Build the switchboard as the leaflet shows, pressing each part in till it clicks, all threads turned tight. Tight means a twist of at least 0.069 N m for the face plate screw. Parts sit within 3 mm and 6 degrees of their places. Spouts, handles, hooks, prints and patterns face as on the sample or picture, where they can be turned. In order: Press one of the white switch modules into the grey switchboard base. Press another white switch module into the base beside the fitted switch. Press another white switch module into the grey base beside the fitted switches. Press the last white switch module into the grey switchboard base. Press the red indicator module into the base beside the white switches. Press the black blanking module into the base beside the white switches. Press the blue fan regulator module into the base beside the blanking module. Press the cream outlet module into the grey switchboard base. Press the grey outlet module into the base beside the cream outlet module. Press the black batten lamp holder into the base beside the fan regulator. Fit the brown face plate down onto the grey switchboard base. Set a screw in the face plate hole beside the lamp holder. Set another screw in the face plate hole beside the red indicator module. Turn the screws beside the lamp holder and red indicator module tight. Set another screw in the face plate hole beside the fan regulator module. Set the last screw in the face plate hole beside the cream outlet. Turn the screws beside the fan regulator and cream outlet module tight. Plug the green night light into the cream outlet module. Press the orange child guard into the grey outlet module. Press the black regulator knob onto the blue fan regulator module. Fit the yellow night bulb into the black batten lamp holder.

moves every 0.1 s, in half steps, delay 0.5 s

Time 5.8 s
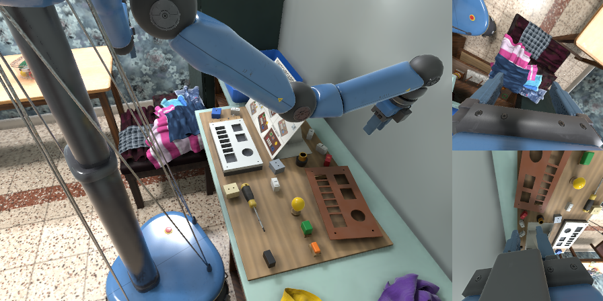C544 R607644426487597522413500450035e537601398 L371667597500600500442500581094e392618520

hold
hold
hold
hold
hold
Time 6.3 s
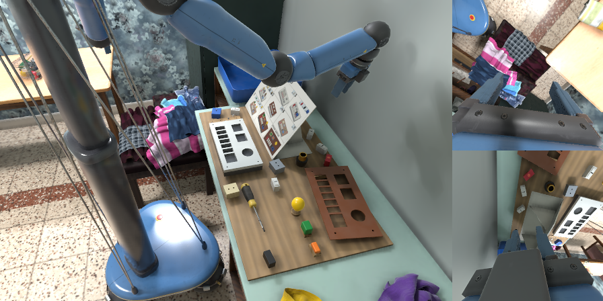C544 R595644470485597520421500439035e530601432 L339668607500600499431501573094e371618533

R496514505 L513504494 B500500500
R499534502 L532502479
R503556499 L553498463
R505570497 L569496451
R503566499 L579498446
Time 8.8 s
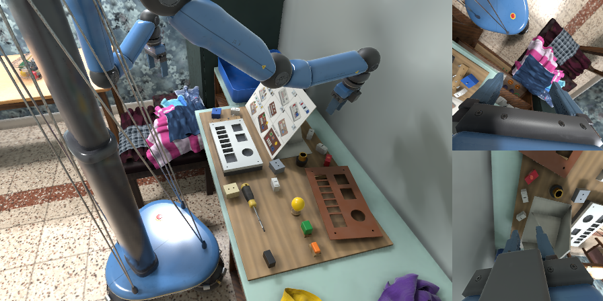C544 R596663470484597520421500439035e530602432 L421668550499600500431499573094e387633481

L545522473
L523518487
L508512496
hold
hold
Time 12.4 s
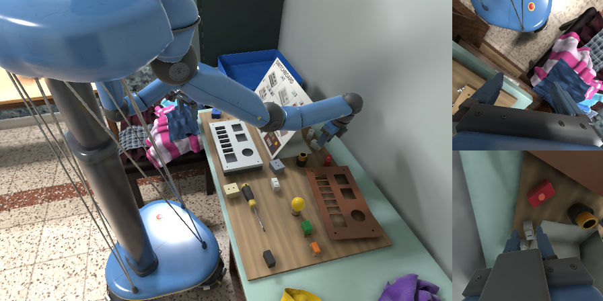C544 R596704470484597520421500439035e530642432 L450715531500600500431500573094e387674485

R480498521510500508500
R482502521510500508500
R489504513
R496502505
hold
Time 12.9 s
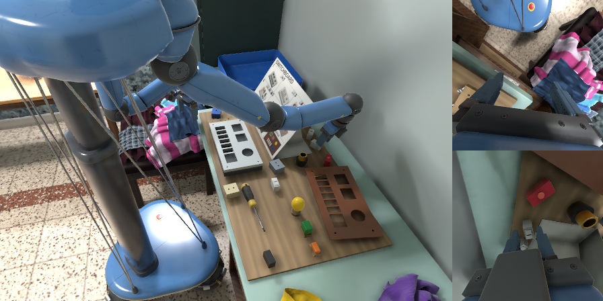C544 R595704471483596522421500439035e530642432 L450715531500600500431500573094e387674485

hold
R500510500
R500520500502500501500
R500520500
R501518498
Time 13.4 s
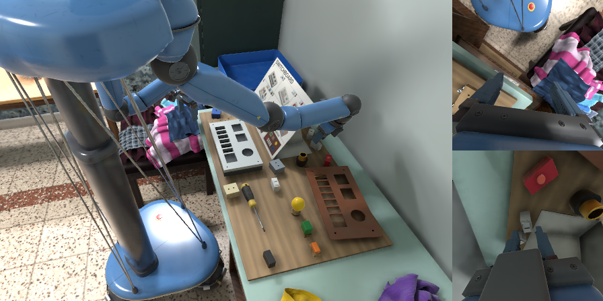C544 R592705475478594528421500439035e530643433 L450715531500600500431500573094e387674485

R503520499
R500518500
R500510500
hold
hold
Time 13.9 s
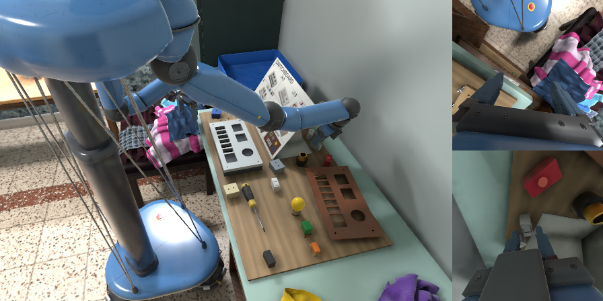C544 R592708475478593529421500439035e530642433 L450715531500600500431500573094e387674485

R500500500500500500465
hold
hold
hold
hold
hold
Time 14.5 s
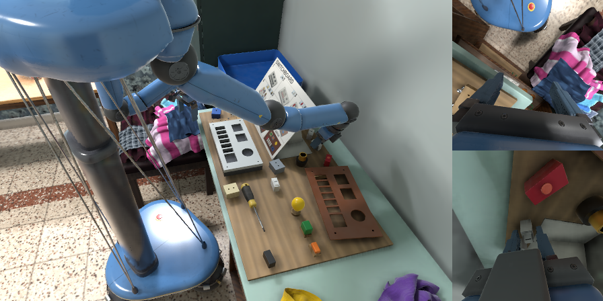C544 R592712475478593529421500439035e531641433 L450715531500600500431500573094e387674485

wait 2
R500496500 L500496500
R500486500e500490500 L500488500e500488500
R498474499e500474500 L500474500e500472500
R498462499e500462500 L498460499e500462500
R498450499e498462499 L498452499e500460500
R500448500e498462499 L500450500e502460501
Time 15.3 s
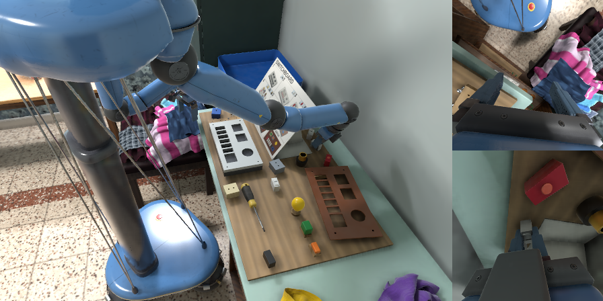C544 R592712475478593529421500439020e531641433 L450715531500600500431500573094e387674485

R500456500e500460500 L500456500e502460501
R500460500e500460500 L500460500e500460500
R500460500e500460500 L500462500e500460500
R500460500e500460500 L500462500e500460500
R500458500e500460500 L500458500e500460500
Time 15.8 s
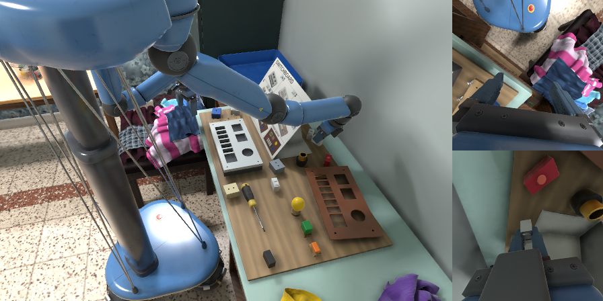C544 R592703475478593529421500439020e531634433 L450707531500600500431500573094e387666485

R500460500e500460500 L500460500e500460500
R498462499e500460500 L500462500e498460499
R498460499e500460500 L499460497e498460499
R500460500e500458500 L499460497e498460499
R500468500e502456501 L500468500e498460499
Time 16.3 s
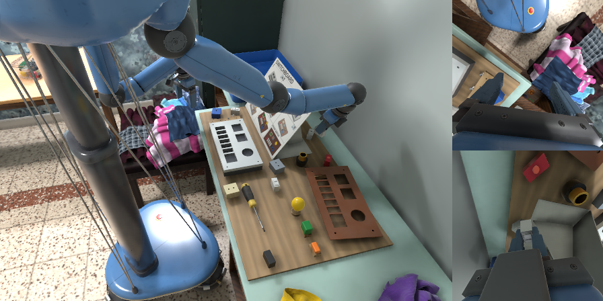C544 R592691475478593529421500439020e531623433 L450695531500600500431500573094e387655486

R500482500e504466501 L500482500e498468499
hold
hold
R500498500
hold
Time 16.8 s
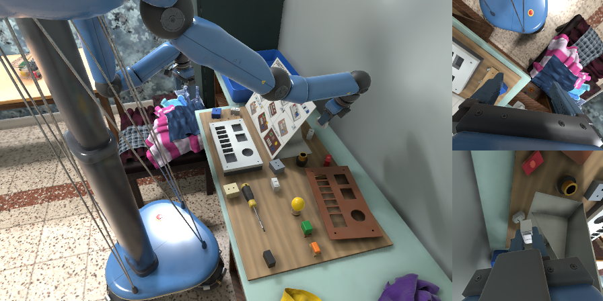C544 R592680475478593529421500439020e531611433 L450684531500600500431500573094e387644486

hold
R493494483501496496500
R487488464504490493500
R479484442508484488500
R472478427510478484500
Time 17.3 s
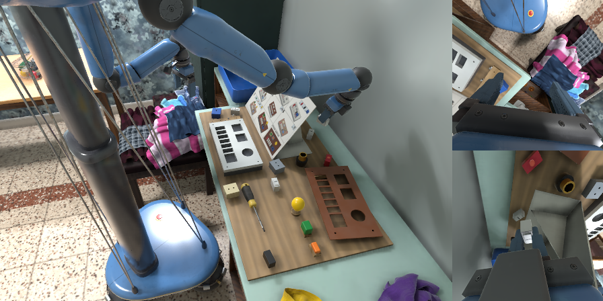C544 R592678475478593529421500439020e531607433 L450682531500600500431500573094e387640485

R464478418510476482500
R457480420508472482500
R442490440506468483500
R427500465503468486500
R412512492499466491500 L499500502
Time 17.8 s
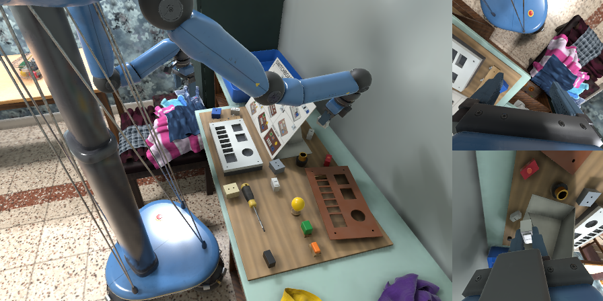C544 R590676468481593530426507433020e524616427 L451682531500600500431500573094e387640485

R403520512496466492500
R400524521496466494500
R398526523497464495500
R398524521497464495500
R400524521497466495500
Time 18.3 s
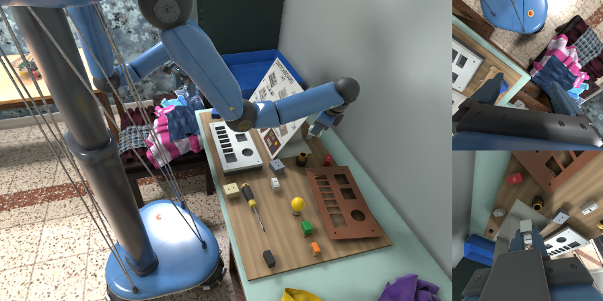C544 R575672450489594533449523417020e504631417 L450682530500600500431500573094e387640485

R400524521499466497500
R400524521499466497500
R401526524496468499500
R403530526495472503500
R407536532489476507500
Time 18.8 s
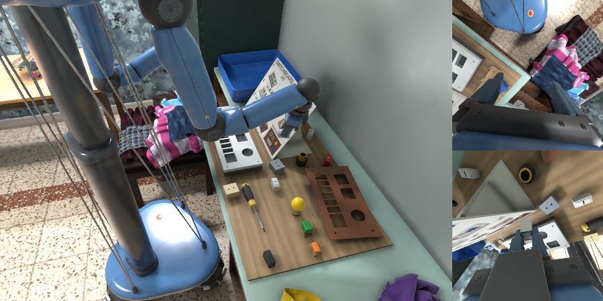C544 R547679455485596525481522404020e482638416 L450682531500600500431500573094e387640485

R413540540484482511500
R420542545480488515500
R428542544480492516500
R441536537482496515500
R454526529486498510500
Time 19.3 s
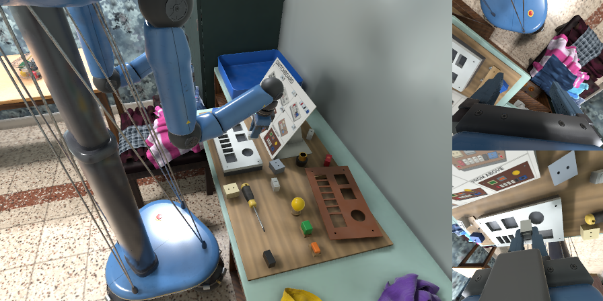C544 R520686462481597516512518402020e465640410 L450682531500600500431500573094e387640485

R473514516492498506500
R489506507497500503500
R497502503
R499500502499500502500
hold
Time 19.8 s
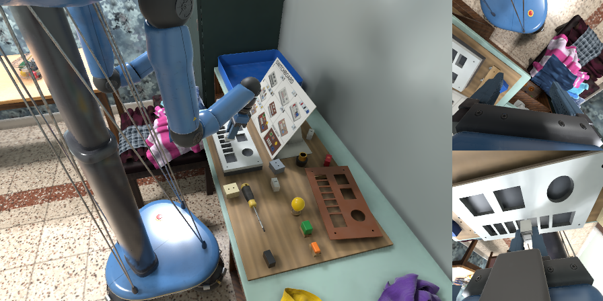C544 R498698473468595496522503403020e467640413 L450682531500600500431500573094e387640485

hold
R503504499
R503508499
R503512499501500498500
R500516500
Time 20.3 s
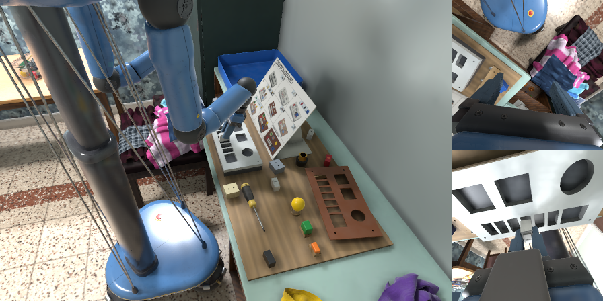C544 R494700475465593491523500403020e469640416 L450682531500600500431500573094e387640485

R498518499
R500518500
R500520500
R498520499
R496526499
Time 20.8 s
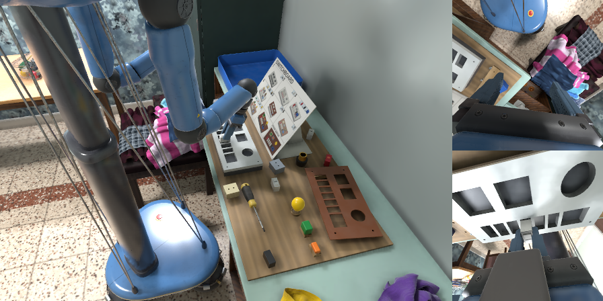C544 R495702475465593491523500403020e469640416 L450682531500600500431500573094e387640485

R496524499
R496526499
hold
hold
hold
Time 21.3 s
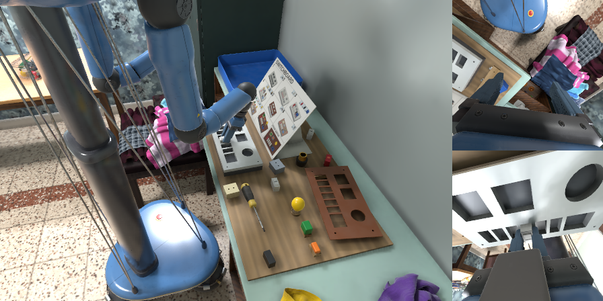C544 R495705475465593491523500403020e469640416 L450682530500600500431500573094e387640485

R499512497
R501500498500500500513
R500498500
hold
hold
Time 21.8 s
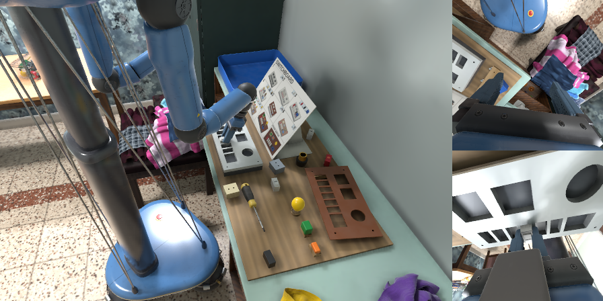C544 R495706475465593491523500403020e470640417 L450682530500600500431500573094e387640485

hold
hold
hold
hold
R500484500 L490496511502500501463
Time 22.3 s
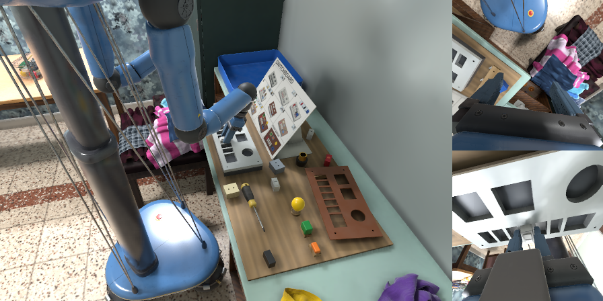C544 R495705475465593491524500403033e469640416 L450682531500600500431500573094e387640485

R501464496501500498500 L480492523504502501500
R511450480501500496500 L469496536505502504500
R526446460502500494500 L461504546505502504500
R541458440501500492500 L468516540505502504500
R553474425502500488500 L477524526505502504500
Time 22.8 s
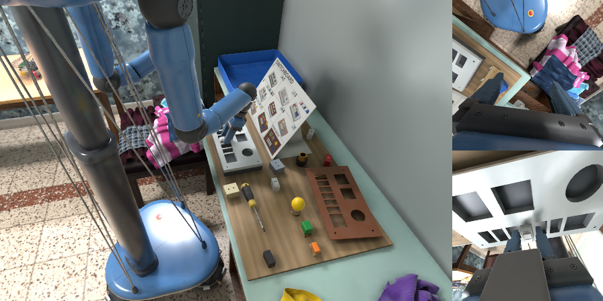C544 R495705475465593491523500403033e469640416 L450682531500600500431500573094e387640485

R558484416502500488500 L489520513
R558490414502500488500 L497510503
R558492416503500486500 L500504500
R558492416503500486500
R558492414501498485500
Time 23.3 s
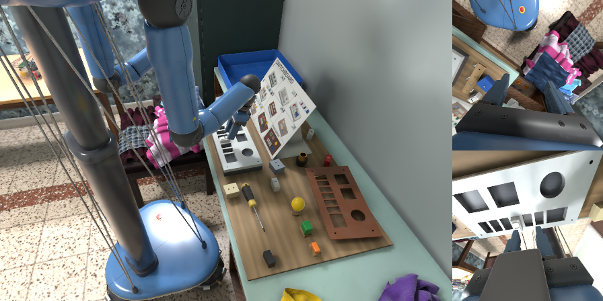C544 R500693468469595493523500403033e466640411 L443682540498600503433496574064e387640485

R560492415501498485500
R560492415503500486500
R558492414503500486500
R557494418501500485500
R553498423501500485500
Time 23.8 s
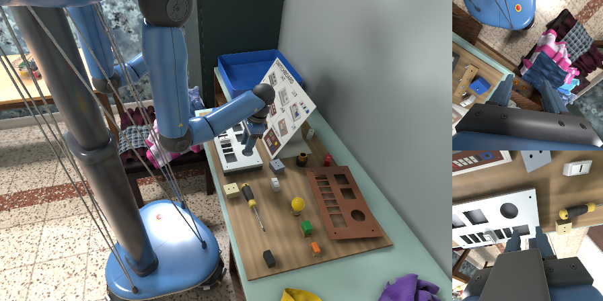C544 R516690444481598497523501403033e459640406 L441685542497600505433494574057e386640484

R544504437501500490500
R533508452501500492500
R520508473
R508508490
hold
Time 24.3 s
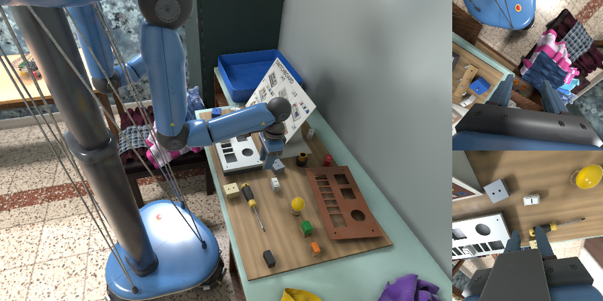C544 R532687421494600499523501403033e458640409 L441685542497600505433494574057e386640484

hold
hold
B500500498
B501501492
B502502484
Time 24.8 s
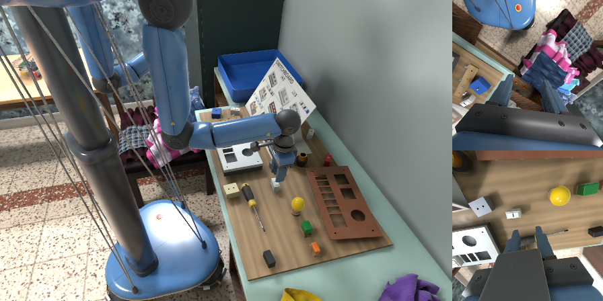C544 R540689410500600501523501403033e460640410 L441685542497600505433494574057e386640484

B502503476
B503504468
B504505460
B504506453
B505507447
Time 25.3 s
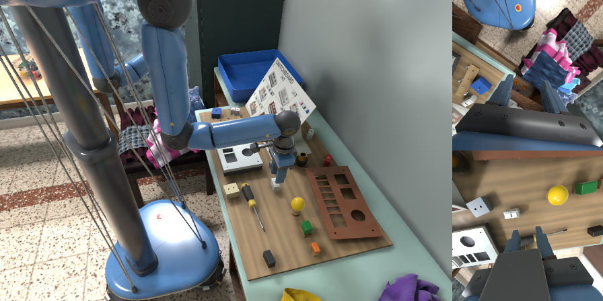C544 R539689408500600500521500402033e460640409 L444685542497600505435494576057e388640485

B506508440
B506508435
B506509431
B507509427
B508510423
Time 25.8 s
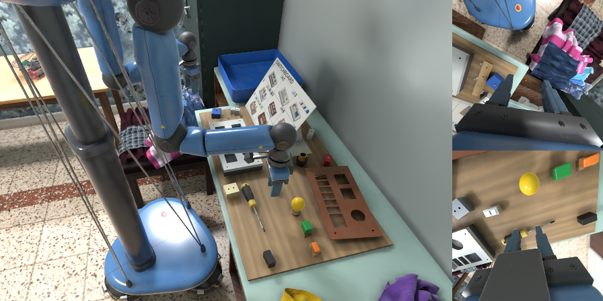C544 R533689391500600500504500400033e455640406 L460685539498600505448494585057e396640492

B508510421
B508510421
B508509420
B508510420
B507510422
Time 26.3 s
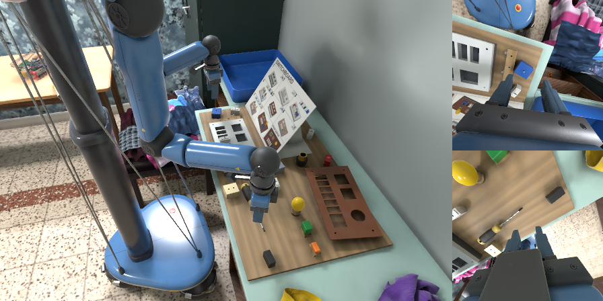C544 R518689369500600500480500402033e447640402 L484685530499600506470494595057e408640500

B507509424
B507509427
B507509431
B506508435
B506507440
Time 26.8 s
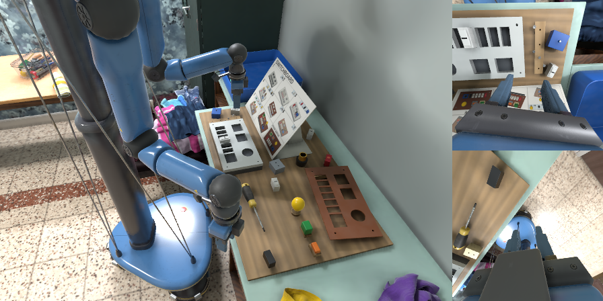C544 R493689347500600500451500413033e435640401 L510685511501600506501494600057e428640505

B505507447
B504506454
B503505461
B503504468
B502503476
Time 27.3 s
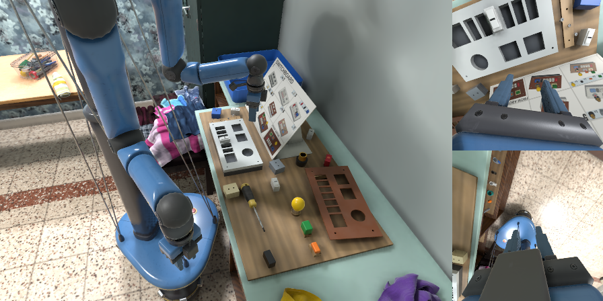C544 R466689335500600500429500429033e425640402 L526685488502600505528494596057e447640505

B502502484
hold
B500500498
B500500499
B500500497
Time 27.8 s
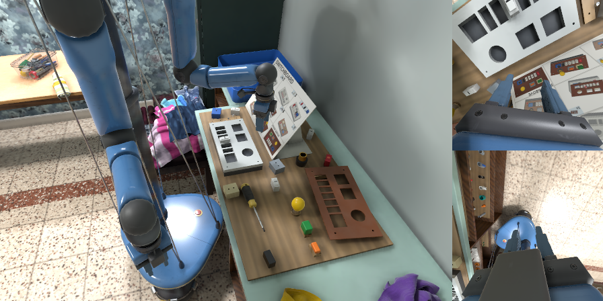C544 R449689332500600500419500441033e419640405 L533685474503600505542494590057e458640502

B500501495
B500501494
B501501493
B501501491
B501502489
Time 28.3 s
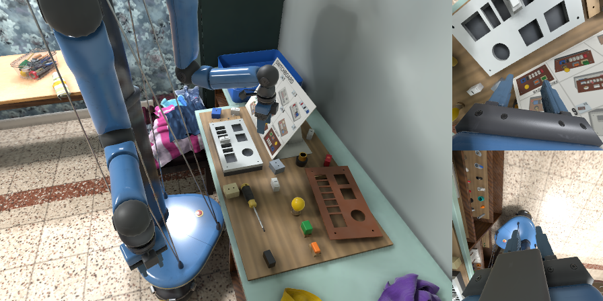C544 R447689331500600500418500443033e417640405 L534685471503600505545494589057e460640501

B501502488
B501501488
B501501487
B502502486
B502502485
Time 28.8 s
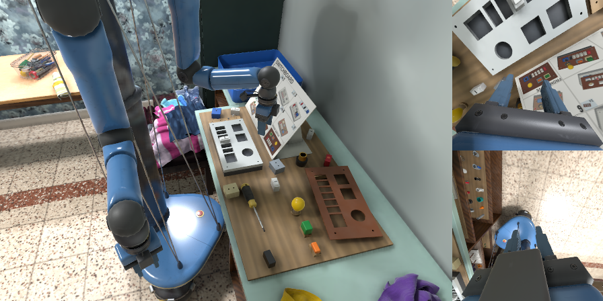C544 R444689331500600500416500445033e417640405 L534685468504600504547494588057e461640500

B501502484
B501502483
B502503483
B502502483
B501502483
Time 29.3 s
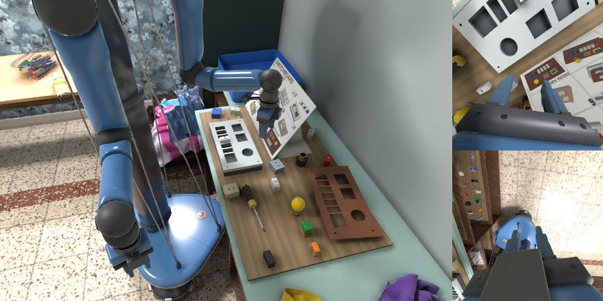C544 R438689331500600500414500450033e415640406 L536685463504600504552494586057e464640499

B501502483
B502503483
B502502483
B501502484
B501502484
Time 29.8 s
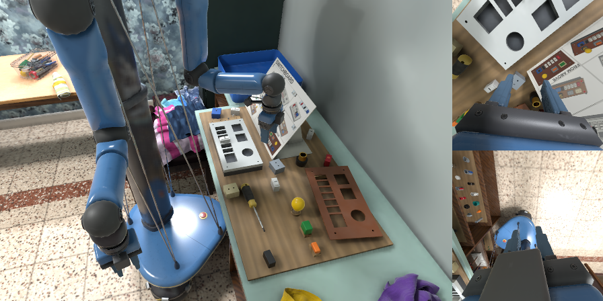C544 R431689331500600500410500456033e413640408 L537685457504600504557494582057e468640497

B501502485
B502502486
B502502486
B501502487
B501501488
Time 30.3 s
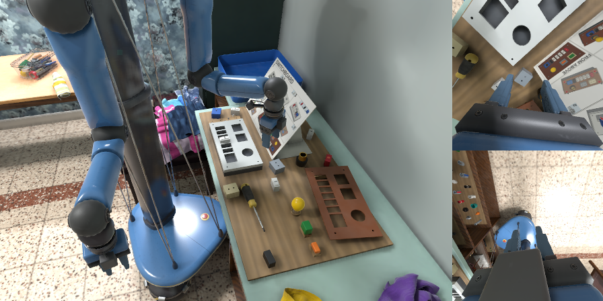C544 R424689331500600500408500461033e411640409 L538685450504600504562494578057e472640495

B501501490
B501501491
B500501492
B500501493
B500501495
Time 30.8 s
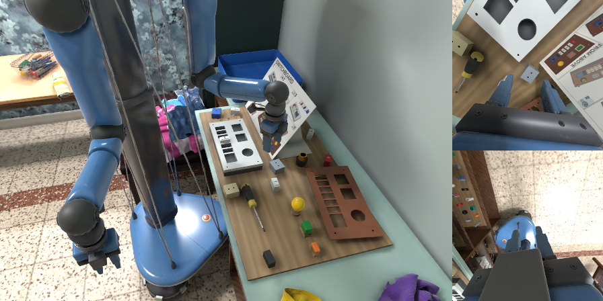C544 R418689332500600500406500467033e409640411 L539685444504600504567494574057e475640492

B501501496
hold
hold
hold
hold
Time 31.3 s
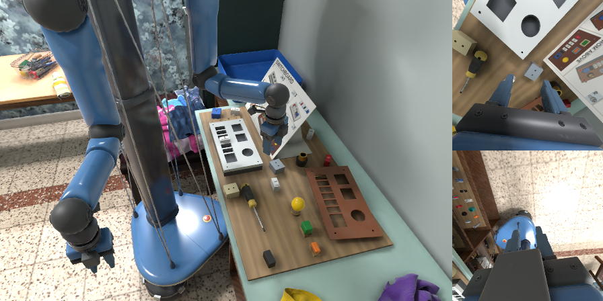C544 R415689333500600500405500470033e408640412 L539685441505600503569494572057e477640491

hold
hold
hold
hold
hold
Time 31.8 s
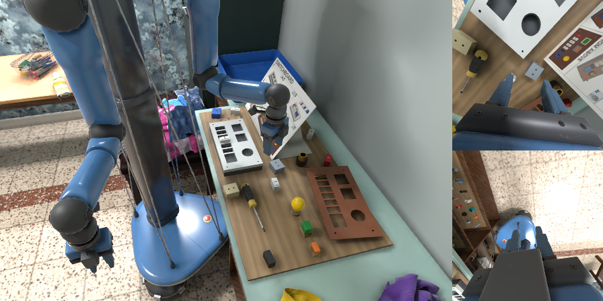C544 R415689333500600500405500470033e408640412 L539685441505600503569494572057e477640491

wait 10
L504500501
L518498502501500503500
L539496504
L563496508503498505500
L585494512506498508500
